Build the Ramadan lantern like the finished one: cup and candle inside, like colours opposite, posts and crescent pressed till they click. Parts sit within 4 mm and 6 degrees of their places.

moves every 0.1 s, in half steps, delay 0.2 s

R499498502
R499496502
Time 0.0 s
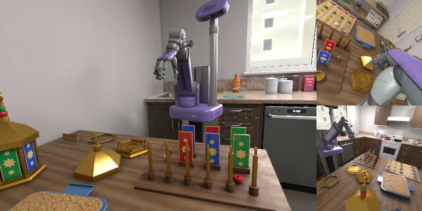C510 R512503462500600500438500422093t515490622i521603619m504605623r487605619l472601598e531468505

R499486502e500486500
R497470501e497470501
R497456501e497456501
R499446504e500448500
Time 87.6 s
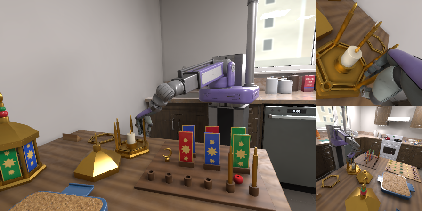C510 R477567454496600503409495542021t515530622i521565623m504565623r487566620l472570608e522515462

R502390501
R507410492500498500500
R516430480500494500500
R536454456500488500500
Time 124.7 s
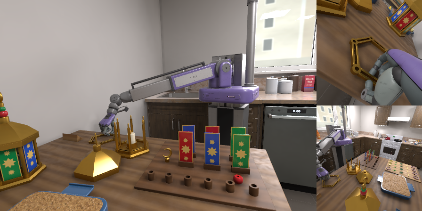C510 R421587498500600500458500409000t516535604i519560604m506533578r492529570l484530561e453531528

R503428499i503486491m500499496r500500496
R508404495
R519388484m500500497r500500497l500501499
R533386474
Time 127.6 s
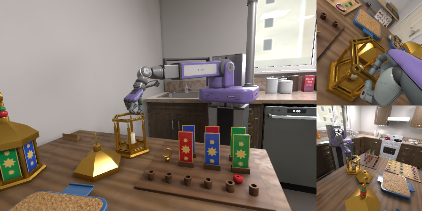C510 R469548458498600501451500413000t517535604i520560604m507532570r492529564l483531557e503497496

R499506502
R500514500
R500520500
R502518501
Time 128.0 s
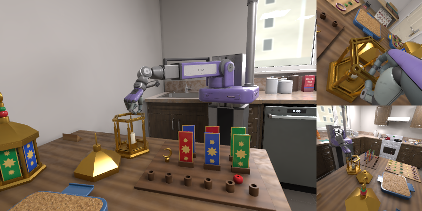C510 R469548458497600501450500413000t517535604i520560604m507532570r492529564l483531557e503497496

R501518503
R501516503
hold
R500502500t504513492i502487492
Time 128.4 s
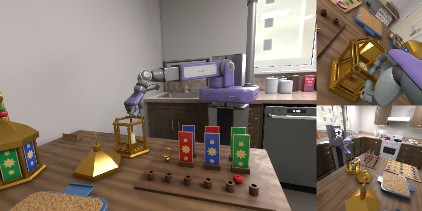C510 R469552458497600501451500413000t517535604i520560604m507532570r492529564l483531557e503501496

hold
hold
hold
R501498503t502507496i501493496
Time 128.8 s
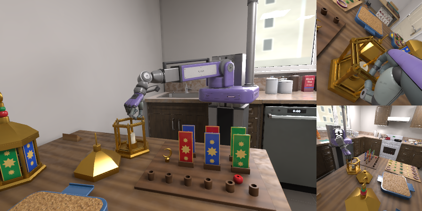C510 R469554458497600501451500413000t517535604i519560604m507532570r492529564l483531557e503502496

Rt499500500i499500500r500500501
Rt500499500i500501500r500500501
Rr500500499
Rt501499500i500500499r500500499
Rt500498500i500501500
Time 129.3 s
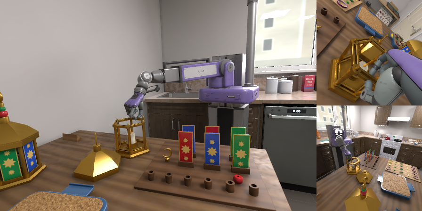C510 R469554458497600501451499413000t517534605i518562605m507532570r492529565l483531557e503502496

Rt500494500i499504500m500500501r500500501
Rt500492500i499507501m500500503r499500503l499501504
Rt500495500m500502510r499501509l500500508
Rt500499499i500502500l500500510
R500490500m500503509r500501506l500500506
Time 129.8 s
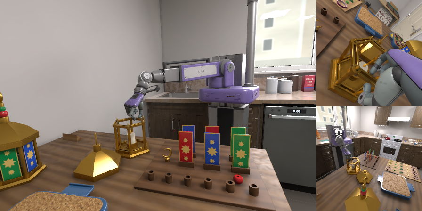C510 R469554458497600501451499413008t517527605i518567605m507532572r492529567l482532559e503502496

R500472500r500501503l500501504
R502456501r500501503
R501448503m500501503l500501502
R501458503l500501502
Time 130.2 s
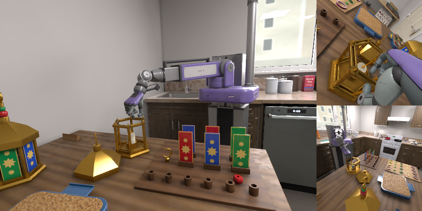C510 R469551458497600501450499413010t517527604i518568605m507535583r492530575l482532567e503501496

R499476502m500501502l500500503
Rm500500502l500500502
hold
hold
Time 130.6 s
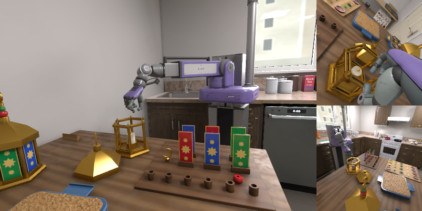C510 R469544458497600501451499413010t517527604i518568605m507536585r492531578l482532570e503494496

Rt500499501i500501502m499501501
Rt501495507i499509510m499506512
Rt502482515i499521514m498523528
Rt500471516i502529511m497552534
Rt497470510i506524504m501559522
Rt498481504m502541508
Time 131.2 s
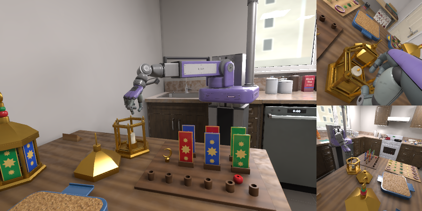C510 R469544458497600501451499413026t519520612i517579615m505544601r492531578l482532570e503494496

Rt500491500i504506499m502522500
Rt499497500
Ri501501500
R511494493t498503500i501497501m500495500
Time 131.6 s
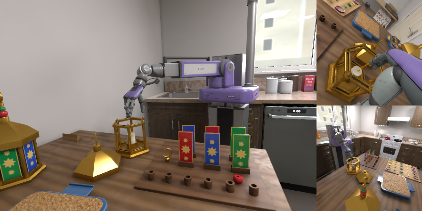C510 R469544458497600501451499413093t517491622i523603619m506601623r492531578l482532570e503494496

R529486479500498500500t499507500i500494502m500491500
R555480461500494500500t500510500i500491503m500489500
R579480444500492500500t500511500i500491503m500489500
R594484430499490497500t500511500i500490502m500489500
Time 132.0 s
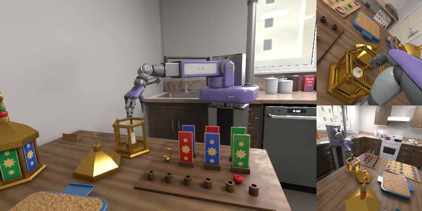C510 R471543457497600501451499413092t515494622i524601620m506600623r492531578l482532570e505494495

R598488426499490497500t500511500i500490502m500489500
R597492427499488497500t500509500i500489501m500489500
R600494426499488497500t500507500i500489500m501489500
R600496426499488497500t500506500i500492500m501489500
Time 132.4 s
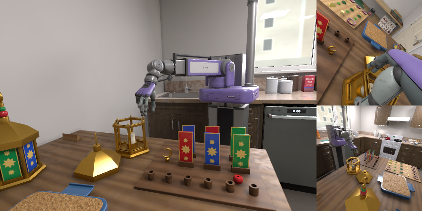C510 R488540444498600501456500410065t515507622i524588623m506586623r492531578l482532570e518491486

R600498426499490497500t500506500i500493500m500489500
R597502427499490497500t500506500i500492500m500490500
R597506429499490497500t500507500i500491500
R582510439499490497500t500508500i500491500m500495500
